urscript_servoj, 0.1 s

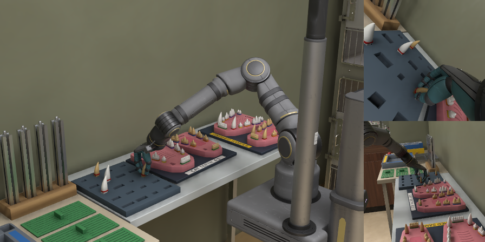R joints 19 48 66 107 -95 54 92, 497 229 840, 0 0 -100, 100 1 0, 10, tips 13 24 105, 18 48 105, 4 46 106. Torso joints 475. Base. Camera -744 1271 1605, 67 -66 -34, -70 -71 0
servoj([0.3355, 0.8379, 1.1515, 1.8734, -1.6529, 0.9380, 1.6069])
rq_move(222)
set_thumb([0.013, 0.024, 0.105])
set_index([0.018, 0.048, 0.105])
set_middle([0.004, 0.046, 0.106])
set_torso([0.475])
set_base([0.000, 0.000, 0.0000])

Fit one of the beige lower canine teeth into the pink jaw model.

servoj([0.4311, 0.7792, 1.2298, 1.8933, -1.5707, 0.9069, 1.4813])
rq_move(255)
set_thumb([0.013, 0.031, 0.103])
set_index([0.017, 0.042, 0.104])
set_middle([0.004, 0.046, 0.104])
